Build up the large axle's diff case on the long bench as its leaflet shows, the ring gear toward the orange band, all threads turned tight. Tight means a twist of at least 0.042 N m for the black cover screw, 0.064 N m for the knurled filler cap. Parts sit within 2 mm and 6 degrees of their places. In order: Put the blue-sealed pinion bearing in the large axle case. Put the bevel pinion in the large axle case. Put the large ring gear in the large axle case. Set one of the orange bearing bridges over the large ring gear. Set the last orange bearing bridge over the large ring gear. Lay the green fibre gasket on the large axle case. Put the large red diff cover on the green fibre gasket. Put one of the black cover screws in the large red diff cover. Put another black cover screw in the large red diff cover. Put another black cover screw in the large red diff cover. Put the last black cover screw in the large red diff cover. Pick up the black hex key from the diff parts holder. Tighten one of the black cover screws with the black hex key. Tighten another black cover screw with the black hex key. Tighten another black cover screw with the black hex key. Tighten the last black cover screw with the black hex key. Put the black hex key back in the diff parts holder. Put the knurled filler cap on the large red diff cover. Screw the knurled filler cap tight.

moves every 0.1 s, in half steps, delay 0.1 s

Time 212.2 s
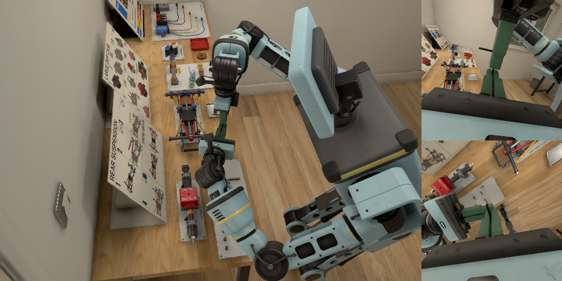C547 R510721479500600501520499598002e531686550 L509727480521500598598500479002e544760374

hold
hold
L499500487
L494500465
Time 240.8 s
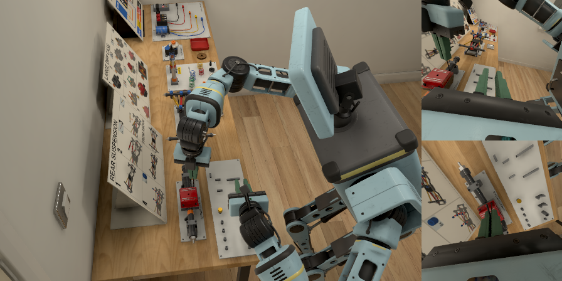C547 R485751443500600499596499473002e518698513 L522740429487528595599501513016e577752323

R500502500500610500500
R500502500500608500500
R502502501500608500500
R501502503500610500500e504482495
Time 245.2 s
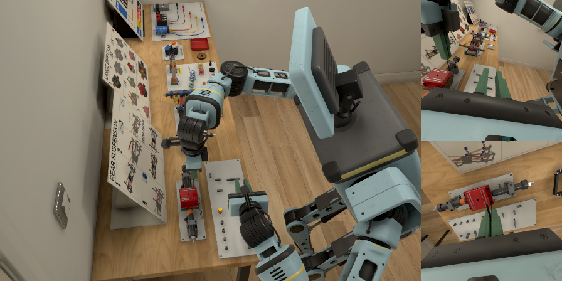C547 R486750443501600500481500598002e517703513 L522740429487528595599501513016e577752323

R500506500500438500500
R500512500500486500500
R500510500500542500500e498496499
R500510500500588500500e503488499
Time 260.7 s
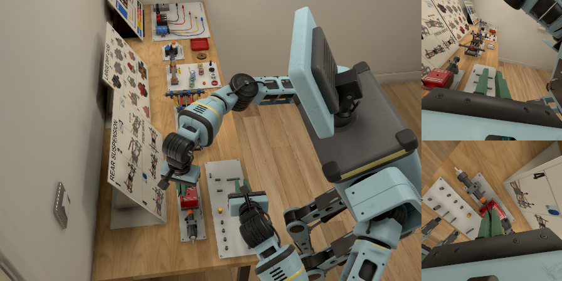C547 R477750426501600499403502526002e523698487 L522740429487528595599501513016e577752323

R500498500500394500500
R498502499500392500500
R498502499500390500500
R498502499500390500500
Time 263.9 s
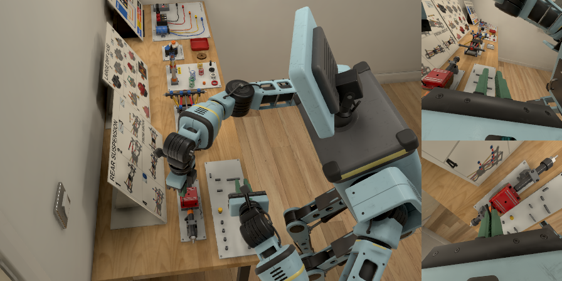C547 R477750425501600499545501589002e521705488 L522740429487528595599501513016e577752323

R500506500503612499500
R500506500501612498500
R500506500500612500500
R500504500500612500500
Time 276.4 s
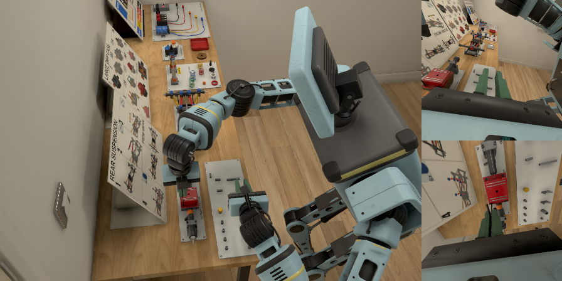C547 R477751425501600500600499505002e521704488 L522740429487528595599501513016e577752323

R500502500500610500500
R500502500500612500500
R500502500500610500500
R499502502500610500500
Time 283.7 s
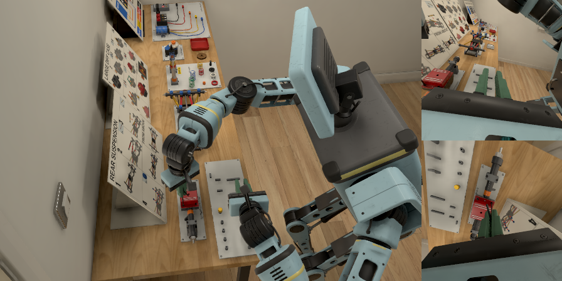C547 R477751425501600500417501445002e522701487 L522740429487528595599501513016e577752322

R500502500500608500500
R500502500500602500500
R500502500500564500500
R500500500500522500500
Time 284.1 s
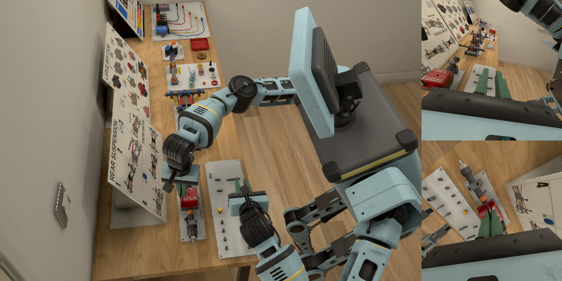C547 R477751425501600500402501522002e522700487 L522740429487528595599501513016e577752322

hold
hold
R500496500500500500500
R500492500500494500500
R500492500500454500500
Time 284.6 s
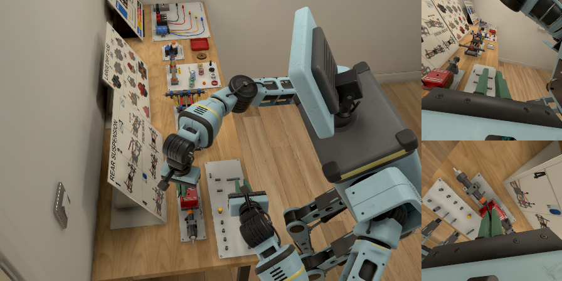C547 R477751425501600500405501532002e522699487 L522740429487528595599501513016e577752322

R499496502500412500500
R497500501500394500500
R498502499500392500500
R500500500500390500500
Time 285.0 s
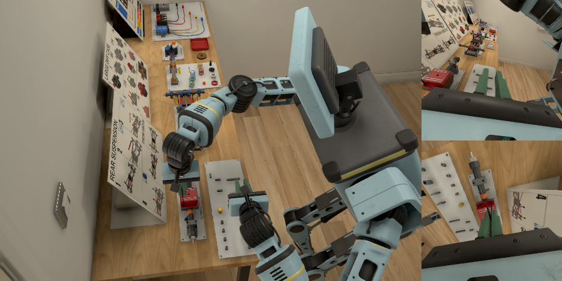C547 R477750426501600500403501478002e522700488 L522740429487528595599501513016e577752322

R501498498500390500500
R498500499500390500500
R499502497500390500500
R501500498500390500500
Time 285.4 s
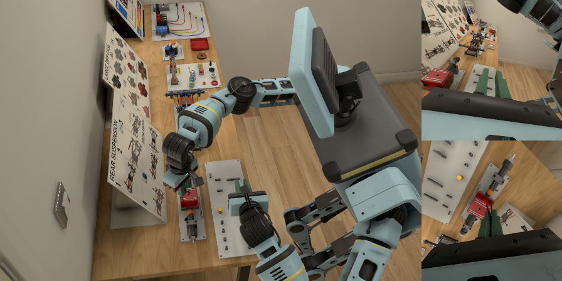C547 R477750425501600499451500413002e522701488 L522740429487528595599501513016e577752322

R500500500500392500500
R500500500500390500500
R501500498500390500500
R501500498500390500500
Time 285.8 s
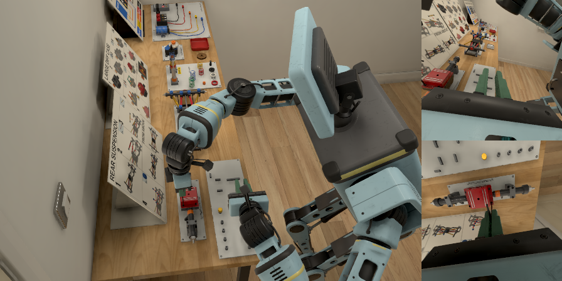C547 R477750425501600499531499405002e522703487 L522740429487528595599501513016e577752322

R501500498500390500500
R502500501500390500500
R502500501500390500500
R500500500500392500500
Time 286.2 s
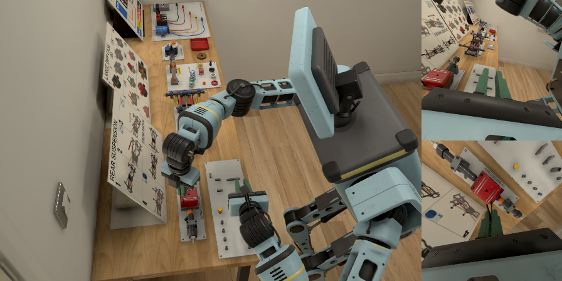C547 R477750425501600499591499460002e521703487 L522740429487528595599501513016e577752322

R500500500500390500500
R502500501500390500500
R502500501500390500500
R500500500500392500500
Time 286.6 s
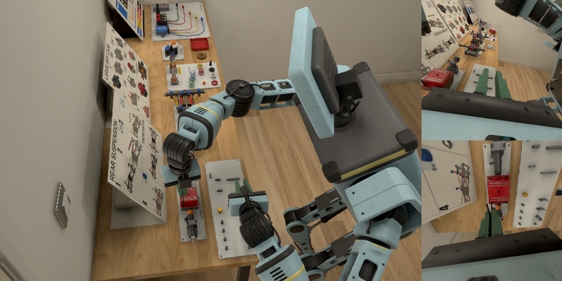C547 R477750425501600499591499541002e521704488 L522740429487528595599501513016e577752322

R500500500500390500500
R500500500500390500500
R499500502500390500500
R499500502500388500500
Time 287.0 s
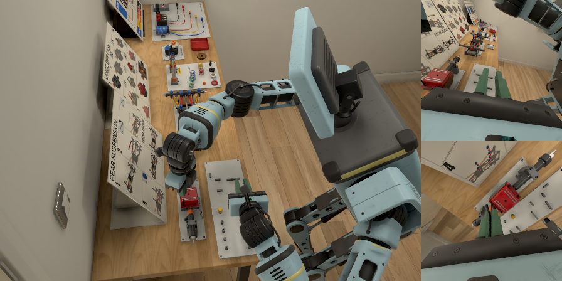C547 R477750425501600499532501595002e521705488 L522740429487528595599501513016e577752322

R499502502502398501500
R502508501502438501500
R503512499500484500500
R500508500500542500500
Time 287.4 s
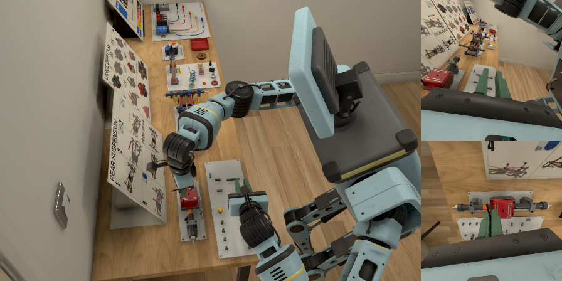C547 R477751426501600500465501594002e521706488 L522740429487528595599501513016e577752322

R501506498501588498500
R501504498501606498500
R501504498500610500500e500492500
R500502500498612499500
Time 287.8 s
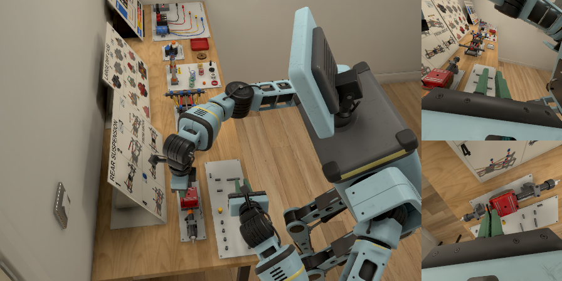C547 R477751425501600500516500599002e521706488 L522740429487528595599501513016e577752322

R500502500498612499500
R500502500500612500500
R501502498500610500500
R501502498500610500500
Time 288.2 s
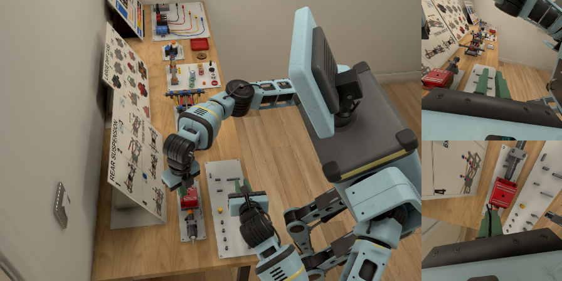C547 R477751425501600499584500554002e521704488 L522740429487528595599501513016e577752322

R500502500501612498500
R500502500501610498500
R500502500500610500500
R500502500500612500500
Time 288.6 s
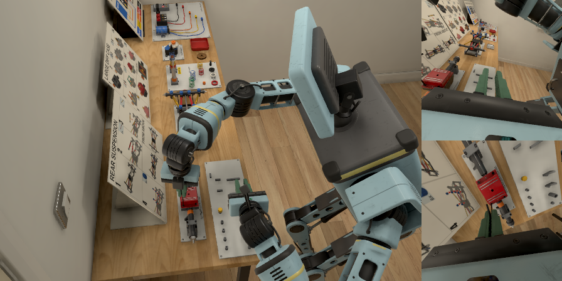C547 R477751425501600499597499475002e521704487 L522740429487528595599501513016e577752322

R500502500500612500500
R500502500500610500500
R500502500500610500500
R499502502500610500500
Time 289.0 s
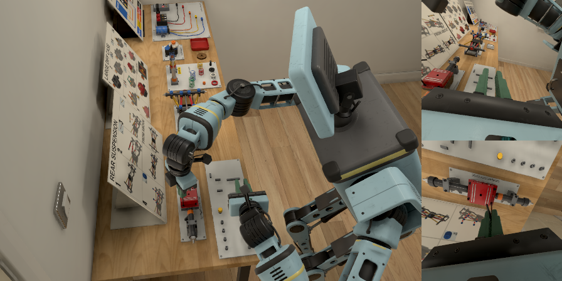C547 R477751425501600499546499411002e521703488 L522740429487528595599501513016e577752322

R499502502501608498500
R499502502498610499500e500490500
R500502500500610500500
R502502501500610500500
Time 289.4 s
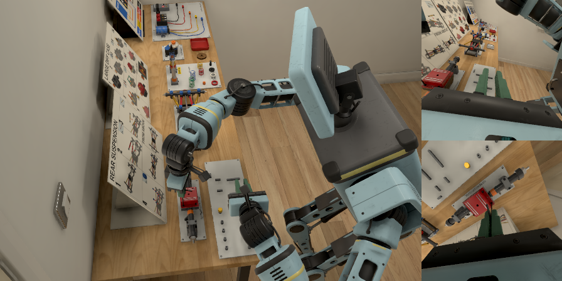C547 R477751425501600499465500406002e522702488 L522740429487528595599501513016e576752322

R502502501500610500500
R500502500500610500500
R500502500501610498500
R500502500500610500500
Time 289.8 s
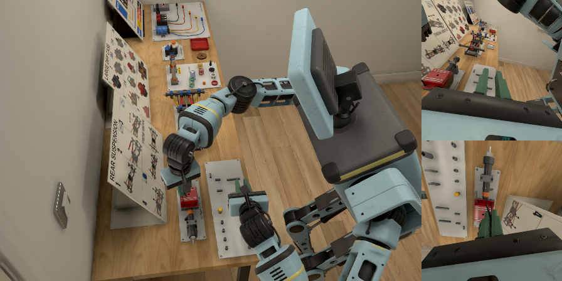C547 R477752426501600499407501463002e522701488 L522740429487528595599501513016e576752322

R502502501500604500500
R500502500500564500500
R500502500500522500500
hold
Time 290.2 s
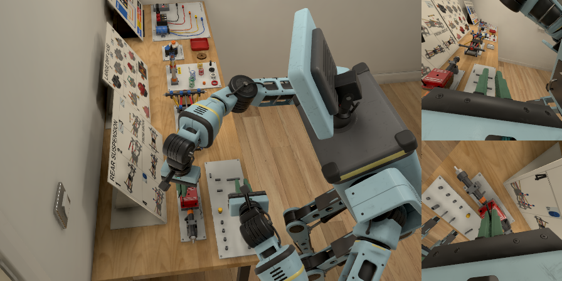C547 R477752426501600500405501530002e522700488 L522740429487528595599501513016e576752322

hold
hold
R500496500
R500492500500492500500
R500492500500456500500
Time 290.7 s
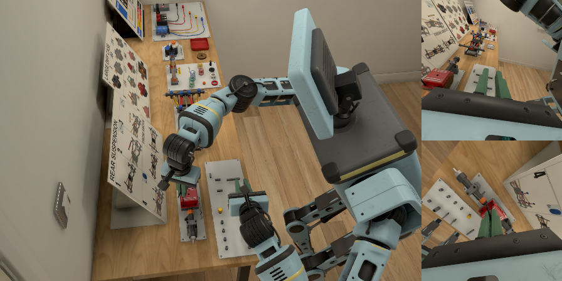C547 R477751425501600500405501531002e522700488 L522740429487528595599501513016e576752322

R498496499500414500500
R497500501500396500500
R500500500500394500500
R500500500500392500500
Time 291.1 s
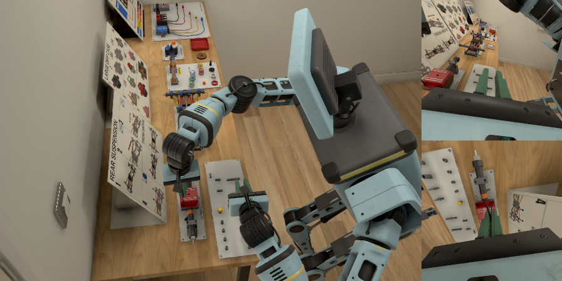C547 R477750426501600499405501469002e522700488 L522740429487528595599501513016e576752322

R498502499500398500500
R498506499500436500500
R500510500500484500500
R500508500500526500500
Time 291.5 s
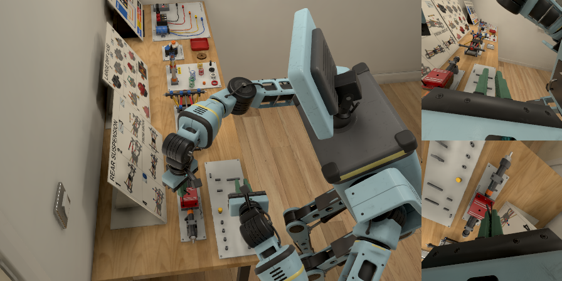C547 R477751425501600499438500422002e522702488 L522740429487528595599501513016e576752322

R500504500500552500500
R500504500500564500500
R500504500500566500500
R500502500500564500500
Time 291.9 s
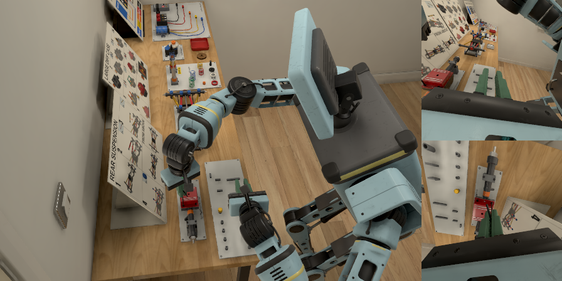C547 R477752426501600499413501451002e522702488 L522740429487528595599501513016e576752322

R500502500500560500500
R500502500500558500500
R500502500500554500500
R500502500500534500500
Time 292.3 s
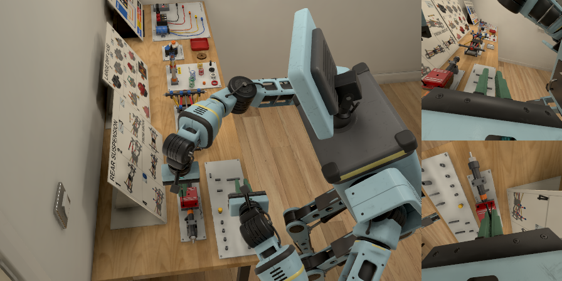C547 R477752426501600499400501493002e522701488 L522740429487528595599501513016e576752322

hold
hold
R500494500500496500500
R500486500500484500500
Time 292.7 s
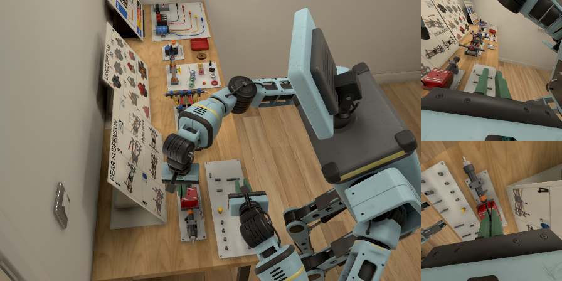C547 R477752426501600499400501503002e522701488 L522740429487528595599501513016e576752322

R500480500500448500500
R500474500500412500500
R500474500500396500500
R500484500500394500500
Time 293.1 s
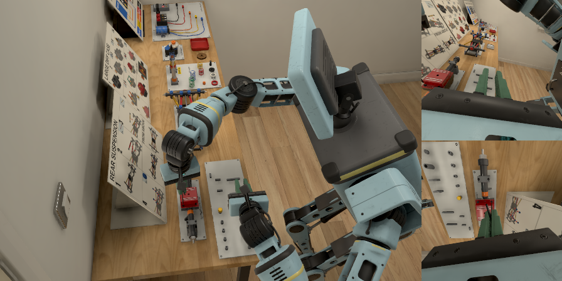C547 R477748426501600499410501457002e522700487 L522740429487528595599501513016e576752322

R498488506500394500500
R497488512500394500500
R498492516500394500500
R497496518500394500500
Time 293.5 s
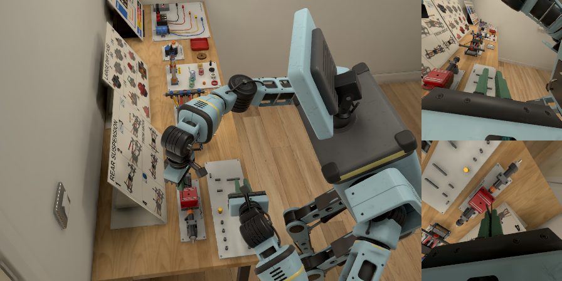C547 R477745427501600499468500405002e522699488 L522740429487528595599501513016e576752322

R496500520500394500500
R496500520500394500500
R499498519501394498500
R499500519500392500500
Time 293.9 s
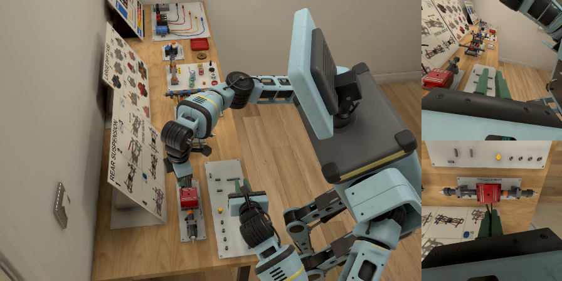C547 R476744432501600499546499411002e521700493 L522740429487528595599501513016e576752322

R497500518500394500500
R498500521500394500500
R498502521500394500500
R498502521500394500500
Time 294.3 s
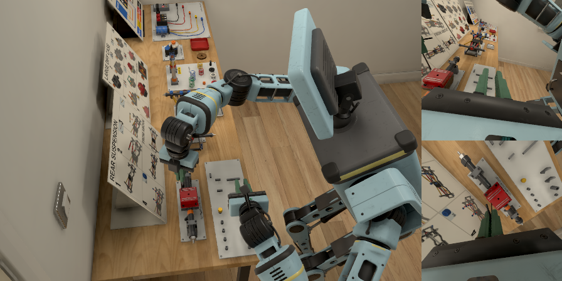C547 R476744436501600499596499472002e519701498 L522740429487528595599501513016e576752322

R499502519501394498500
R499504519501394498500
R498508516500394500500
R499510514500394500500
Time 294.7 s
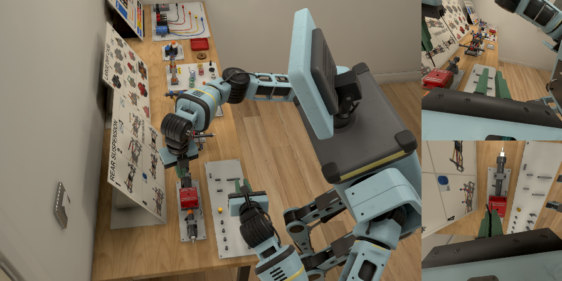C547 R475745440501600500587499550002e518702502 L522740429487528595599501513016e576752322

R500512511500394500500
R500510504500394500500e499504508
R500506500500396500500
R500500500500406500500
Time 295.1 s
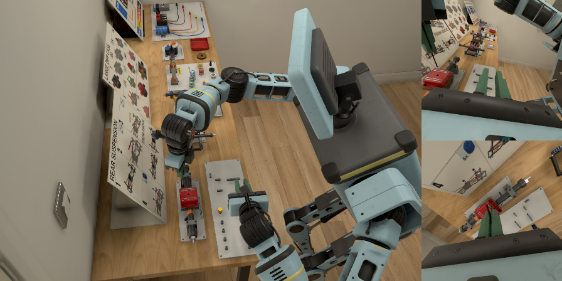C547 R475747442501600499524500597002e517704505 L522740429487528595599501513016e576752322

R500500500500440500500
R499500502500476500500
R500500500500494500500
hold
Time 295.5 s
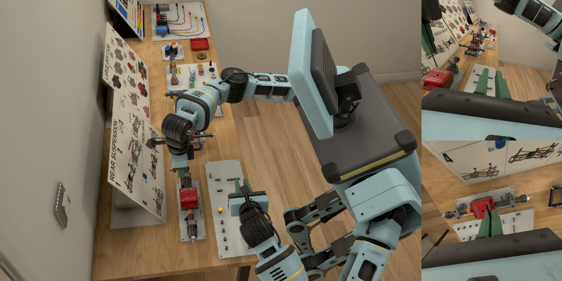C547 R475747442501600499487501599002e517705505 L522740429487528595599501513016e576752322

hold
hold
R500504500
R498510499500502500500
R498512499500504500500
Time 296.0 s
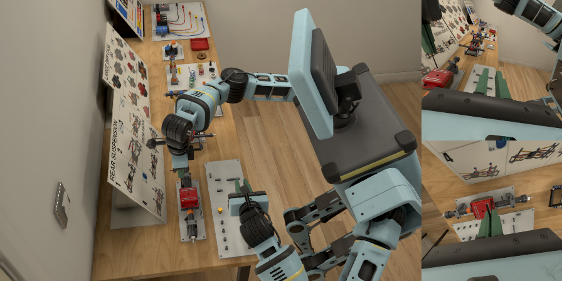C547 R475748442501600499487501599002e517705505 L522740429487528595599501513016e576752322

R500510500
R502510501
R500512500500508500500
R500508500500544500500
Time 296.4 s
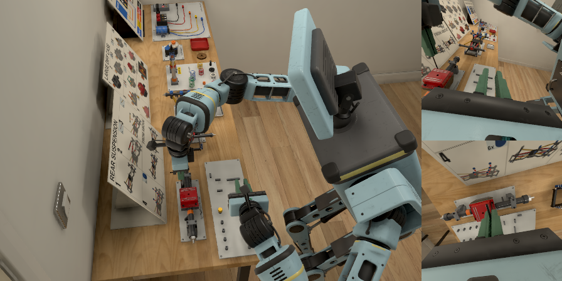C547 R475750442501600499489501599002e517706506 L522740429487528595599501513016e576752322

R500508500501582498500
R500508500501600498500
R500508500501606498500
R500508500500606500500
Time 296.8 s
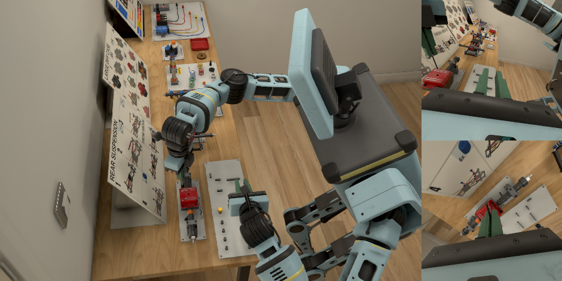C547 R475750442501600499548500588002e517706505 L522740429487528595599501513016e576752322

R500508500500604500500e502494501 Le500500500
R500506500501604498500
R500506500501604498500
R502506501501606498500
